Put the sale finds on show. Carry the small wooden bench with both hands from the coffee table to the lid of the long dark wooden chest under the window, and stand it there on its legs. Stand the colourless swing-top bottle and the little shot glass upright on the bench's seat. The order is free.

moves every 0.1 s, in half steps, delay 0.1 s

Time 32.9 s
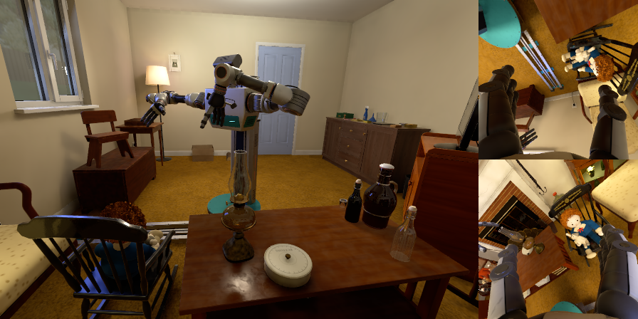C516 R372527574508542410416551516126t500424645i523574647m500574647r477574647e350499708 L469527502472595511464500407126t500576645i523426647m500426647r477426647e566501497

B474531555
B472536561
B470541566
B469547570
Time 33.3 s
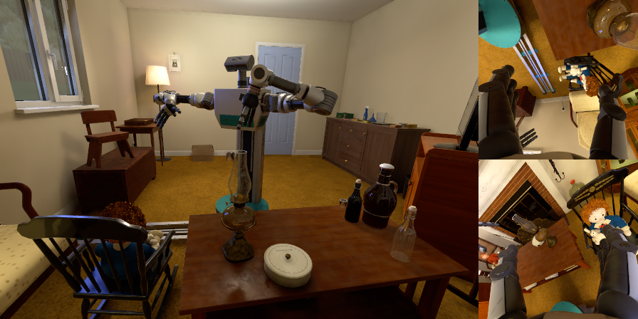C516 R401527557523542412414551502126t500424645i523574647m500574647r477574647e358499685 L509527502471595506480500402126t500576645i523426647m500426647r477426647e606501513

B470552574
B472556577
B474561579
B476565581
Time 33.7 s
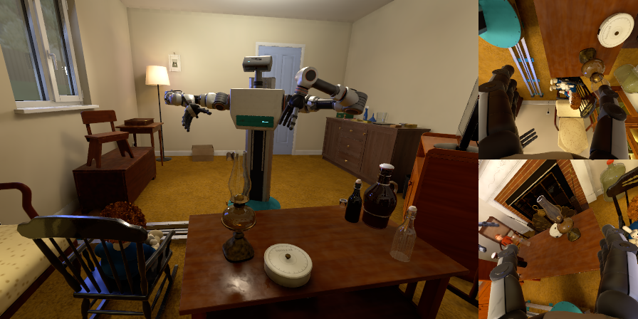C516 R455527535544542421416551481126t500424645i523574647m500574647r477574647e384499643 L573527509470595499505500400126t500576645i523426647m500426647r477426647e671501548

B479567583
B484568584
B489569583
B493569582
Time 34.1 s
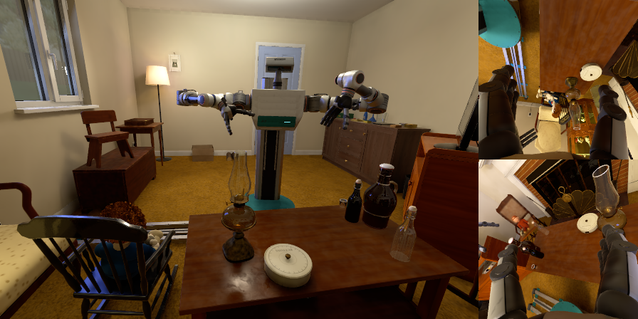C516 R516527520562542434424551460126t500424645i523574647m500574647r477574647e420499606 L637527525471595491530500405126t500576645i523426647m500426647r477426647e722501586

B498567580
B502564578
B505561576
B508557572
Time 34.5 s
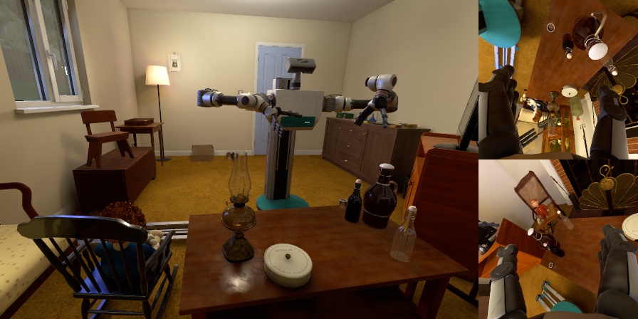C516 R570527514575542449434551445126t500424645i523574647m500574647r477574647e452499581 L687527544473595485550500413126t500576645i523426647m500426647r477426647e752501616

B511552568
B513546563
B513541558
B513535552
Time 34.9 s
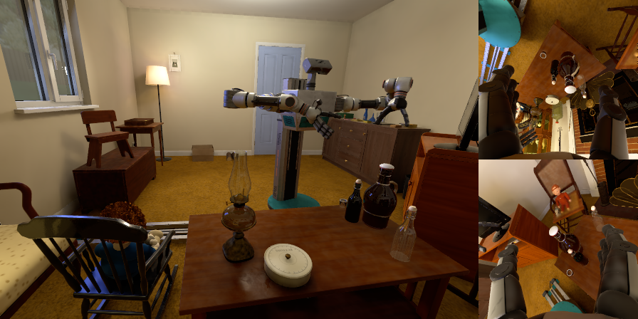C516 R623527514584542466447551432126t500424645i523574647m500574647r477574647e493499555 L731527567477595480567500426126t500576645i523426647m500426647r477426647e779501652

B512530546
B511525540
B511519533
B508514525
